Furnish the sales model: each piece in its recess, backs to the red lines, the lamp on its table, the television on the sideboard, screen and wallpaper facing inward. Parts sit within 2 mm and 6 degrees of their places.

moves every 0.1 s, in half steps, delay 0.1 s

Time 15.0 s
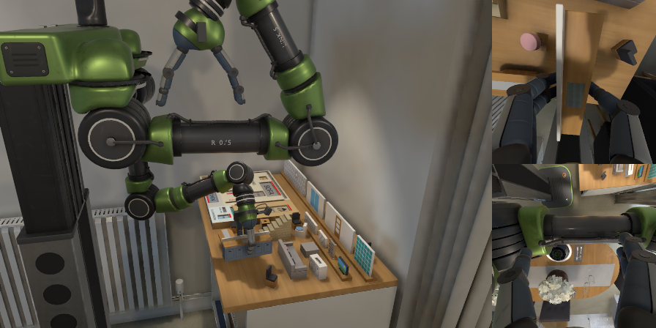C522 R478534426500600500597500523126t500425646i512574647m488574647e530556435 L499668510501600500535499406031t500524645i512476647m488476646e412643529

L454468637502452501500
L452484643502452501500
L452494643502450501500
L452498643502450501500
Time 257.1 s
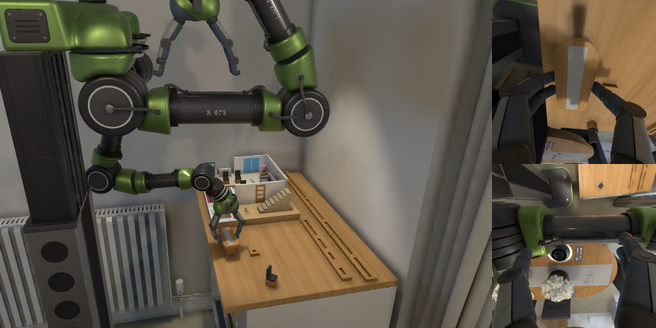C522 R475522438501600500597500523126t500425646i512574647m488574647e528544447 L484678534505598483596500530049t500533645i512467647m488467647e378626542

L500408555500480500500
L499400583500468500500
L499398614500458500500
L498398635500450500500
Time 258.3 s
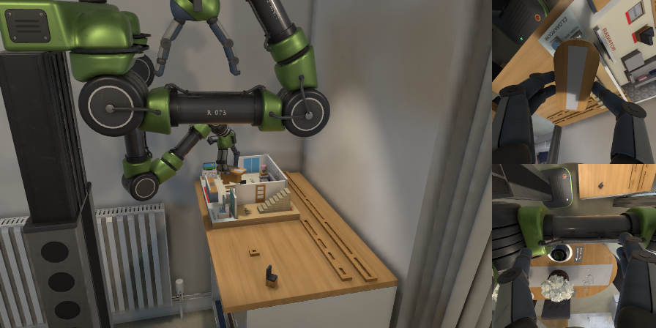C522 R475522438501600500597499523126t500425646i512574647m488574647e528544447 L485638597516598491543501590049t500533645i512467647m488467647e412632542

L499514655502442501500
L501528656502442501500
L499548655502442501500
L501564651503442499500
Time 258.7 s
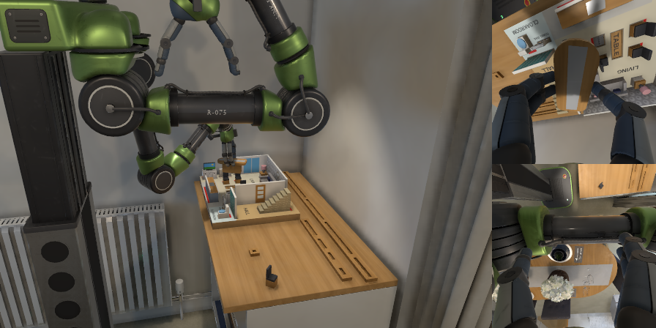C522 R475522438501600500597499523126t500425646i512574647m488574647e528544447 L485643624517598497511502599049t500533645i512467647m488467647e422630553

L500576639503448499500
L501582620503456499500
L500584588503466499500
L501584558502476501500
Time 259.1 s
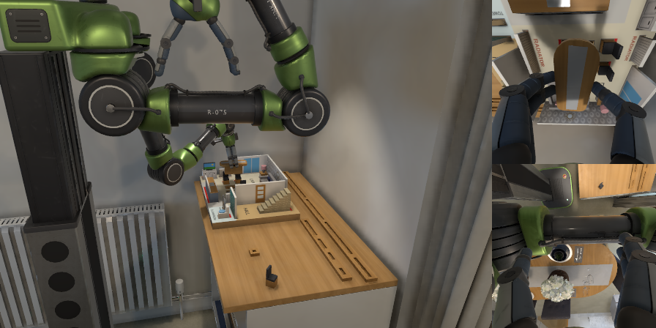C522 R475522438501600500597499523126t500425646i512574647m488574647e528544447 L485658647518598502481501598049t500533645i512467647m488467647e427627563

L500580529
L500570512
L497552501
L498534496
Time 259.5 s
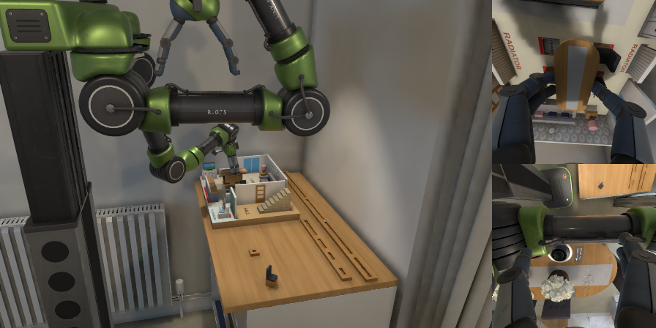C522 R475522438501600500597499523126t500425646i512574647m488574647e528544447 L485669650517599503478501597049t500533645i512467647m488467647e427627563

L499516497
hold
hold
hold
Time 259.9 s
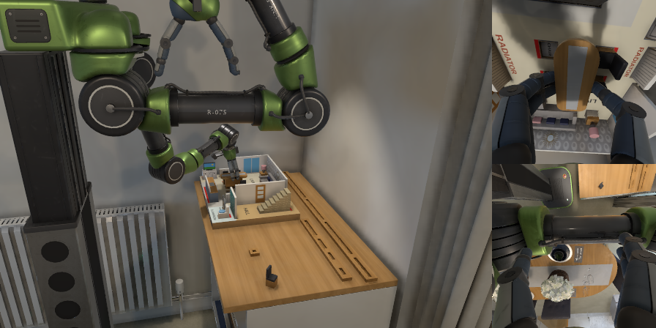C522 R475522438501600500597500523126t500425646i512574647m488574647e528544447 L485671649517599503478501597049t500533645i512467647m488467647e427627563

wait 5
L499500497503500499500
L502504497
L501508496
L499512497
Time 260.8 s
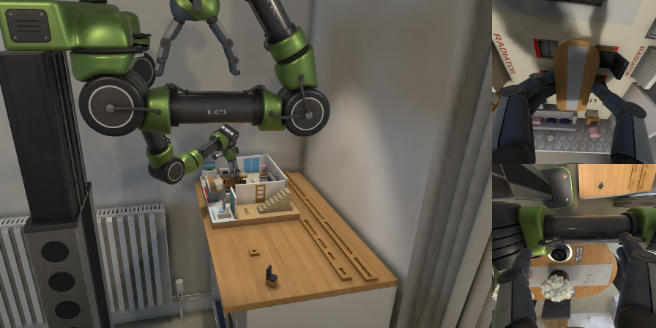C522 R475522438501600500597500523126t500425646i512574647m488574647e528544447 L486672649517598504478500597049t500533645i512467647m488467647e427627562

L498512499
L498512499
L498510499
L497510498
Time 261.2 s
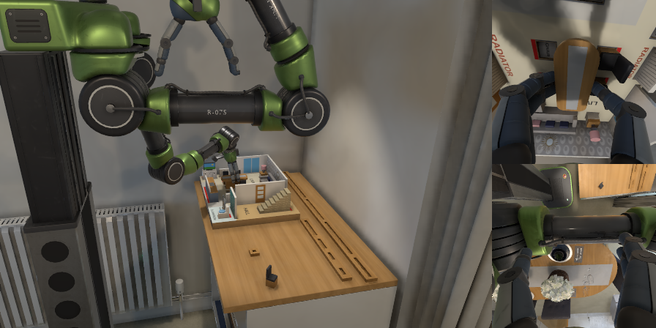C522 R475522438501600500597499523126t500425646i512574647m488574647e528544447 L486674649517598504478500597049t500533645i512467647m488467647e427628562

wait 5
L499500497
hold
hold
L498498499t500490498i500508498m500508498
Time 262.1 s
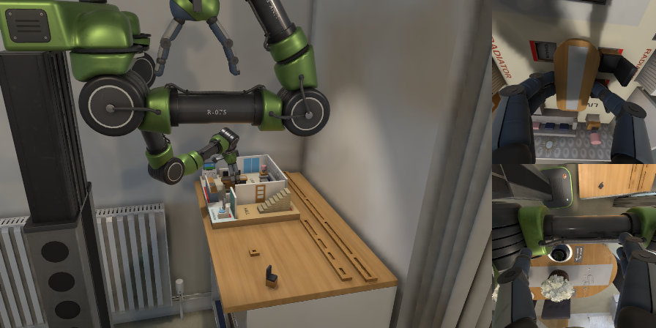C522 R475522438501600500597499523126t500425646i512574647m488574647e528544447 L486675649517598504478500597049t500533645i512467647m488467647e427628562

L498496499t500497500i500503500m500503500
L498492499t500501500i500499500m500499500
L498488499t500502500i500498500m500498500
L498484499t500503500i500497500m500497500
L498476496t500503500i500496500m500496500
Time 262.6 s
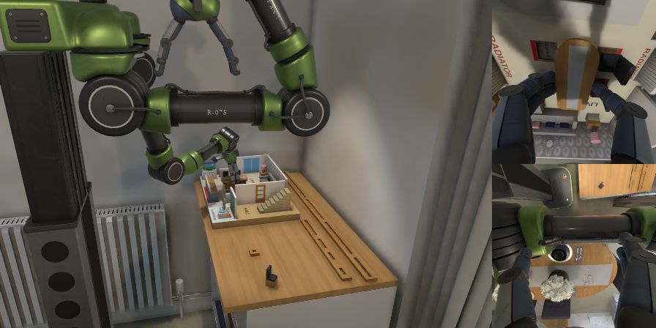C522 R475522438501600500597500523126t500425646i512574647m488574647e528544447 L486674649517598504478500597054t500536645i512465647m488465647e427628562

L500454486500496500500i500497500m500497500
L505430470500488500500
L511410443500476500500t500501500
L518406414500464500500
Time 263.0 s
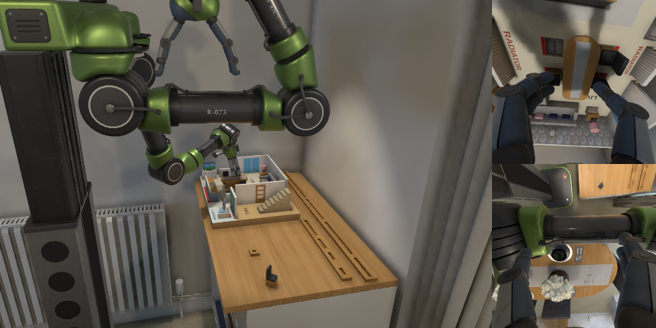C522 R475522438501600500597499523126t500425646i512574647m488574647e528544447 L487664645517598505472500596058t500538645i512462647m488462647e427628561

L523418384500452500500
L528438363500444500500
L529464349502442497500
L530482345505446492500
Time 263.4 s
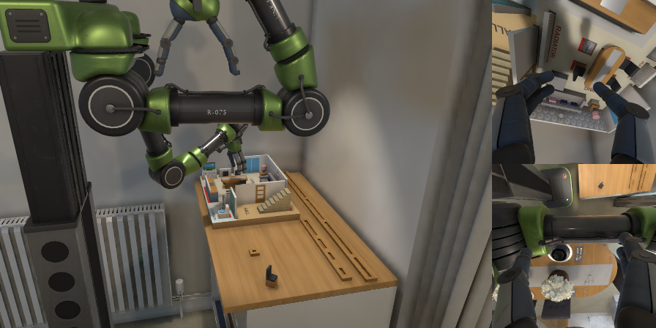C522 R475522438501600500597500523126t500425646i512574647m488574647e528544447 L491653624515598511445499583059t500538645i512462647m488462647e428629554

L529496342517460478500
L526500343528476461500
L523502341529488448500
L522502342523494436500
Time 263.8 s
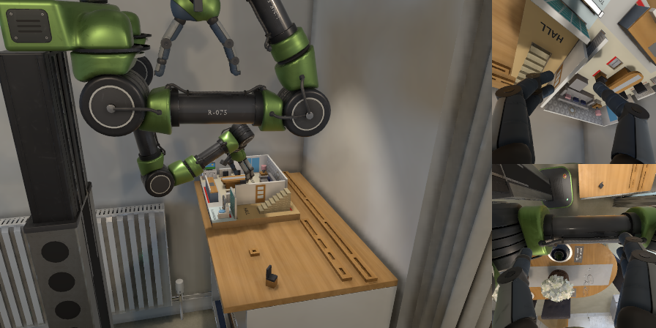C522 R475522438500600500597500523126t500425646i512574647m488574647e528544447 L497652598529591528430500571059t500538645i512462647m488462647e416631543

L524502343506492425500
L524504346486488415500
L524506353459478409500
L523506359435468410500
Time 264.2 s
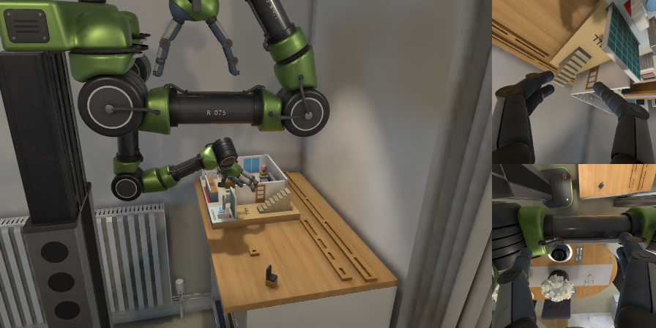C522 R475522437501600500597499523126t500425646i512574647m488574647e528544447 L502652572565570531433534566059t500538645i512462647m488462647e394630540

L521504373411454420500
L521502384396446437500
L519500398386438459500
L519498402381436477500
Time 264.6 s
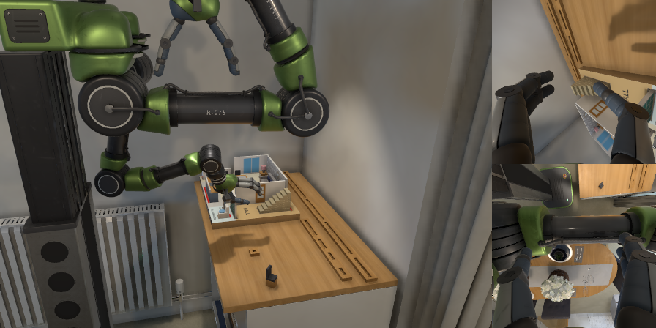C522 R475522438501600500597500523126t500425646i512574647m488574647e528544447 L506652552582553521444582513059t500538645i512462647m488462647e386629541

L520496403380434501500
L522498400383434519500
L527500389392436544500
L533504376402440565500
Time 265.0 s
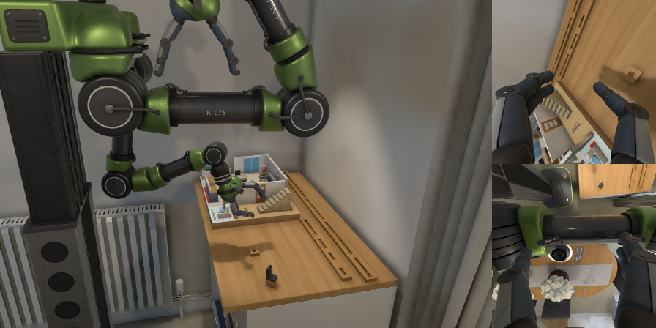C522 R475522438501600500597499523126t500425646i512574647m488574647e528544447 L509652535572569512450562440059t500538645i512462647m488462647e396631541

L538518362428450582500
L539534353452462588500
L540554347478474588500
L539566346496484583500
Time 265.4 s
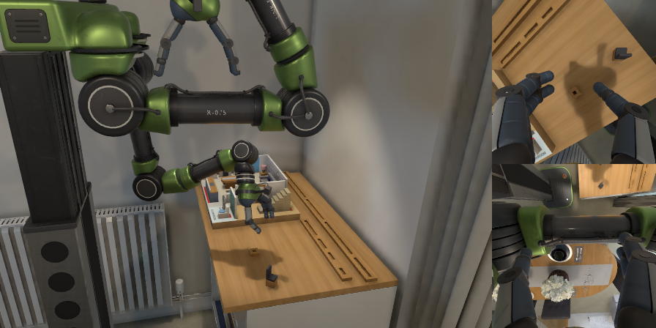C522 R476522438501600500597500523126t500425646i512574647m488574647e528544447 L516660508524597498453510412059t500538645i512462647m488462647e426630538

L533570359510492576500
L528566377517500566500
L519550409514500548500
L511532440510500528500
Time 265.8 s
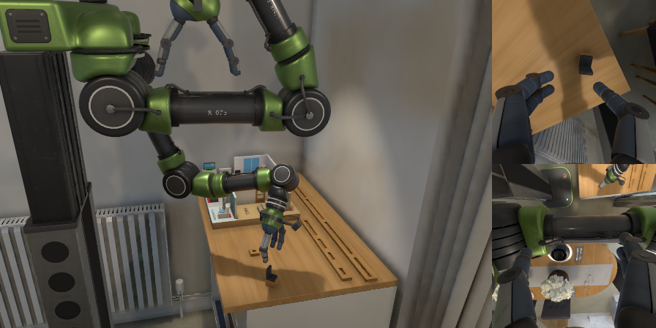C522 R475522437501600500597499523126t500425646i512574647m488574647e528544447 L520670490490599507452501412059t500538645i512462647m488462647e451621527

L503516471504498512500
hold
hold
hold
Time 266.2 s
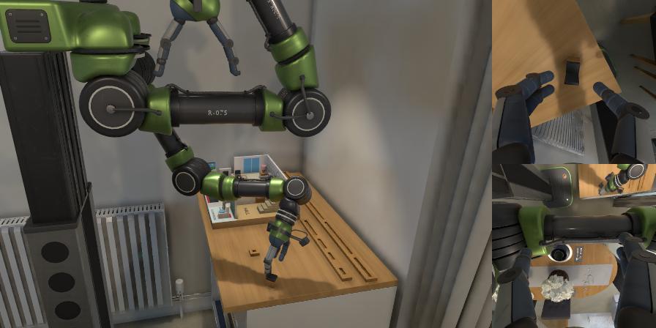C522 R475522437501600500597499523126t500425646i512574647m488574647e528544447 L520672486484598509453500412059t500538645i512462647m488462647e455618525

hold
L498500499
hold
L497500501t500495500i500505500m500505500
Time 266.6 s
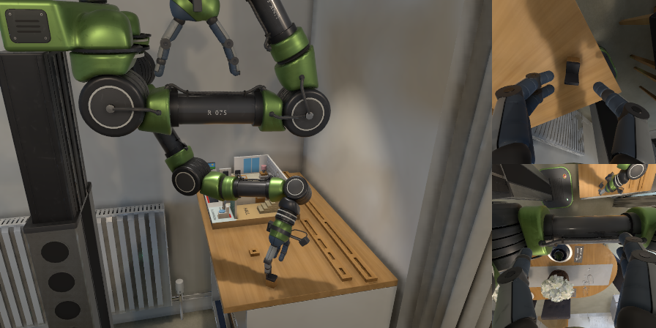C522 R475522437500600500597500523126t500425646i512574647m488574647e528544447 L520672486484598508453500412059t500538645i512462647m488462647e455618525

L498502503500502500500
L497510505t500495500i500505500m500505500
L497522505t500495500i500505500m500505500
L498538503498502499500t500495500i500505500m500505500
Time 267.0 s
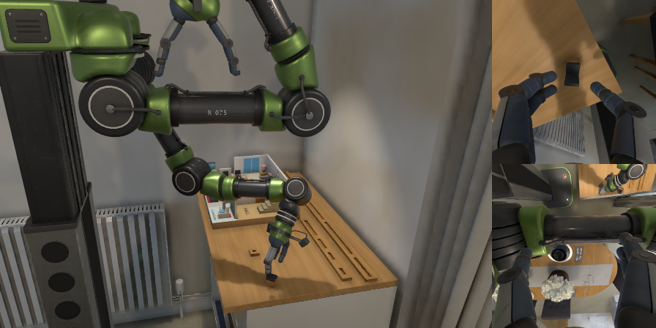C522 R475522437501600500597499523126t500425646i512574647m488574647e528544447 L520674486484598509452500412047t500532645i512468647m488468647e456618525

L498552503t500495500i500505500m500505500
L499556502t500495500i500505500m500505500
L496550502t500495500i500505500m500505500
L497538501501500498500t500495500i500505500m500505500
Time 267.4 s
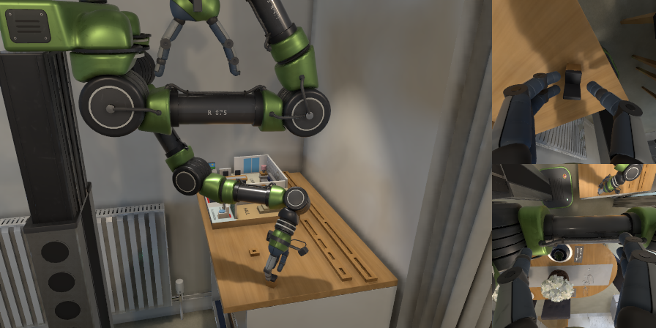C522 R475522437501600500597499523126t500425646i512574647m488574647e528544447 L520684486484598508451499413035t500526645i512474647m488474647e456618525

L497526501t500495500i500505500m500505500
L497514501t500495500i500505500m500505500
Lt500495500i500505500m500505500
Lt500495500i500505500m500505500
